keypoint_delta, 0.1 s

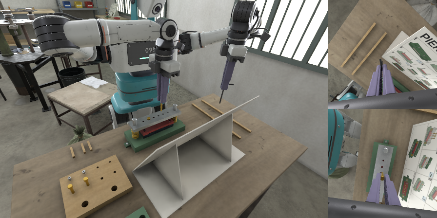R 6 354 574, -1 100 -1, 59 0 -81, 11. L 256 300 601, 0 100 -1, -14 -1 -99, 4. Base. Camera 539, 2 58 82, 100 -4 0

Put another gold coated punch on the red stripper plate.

R507516510508500492496500510 L500500500500500504499500495 B500500500
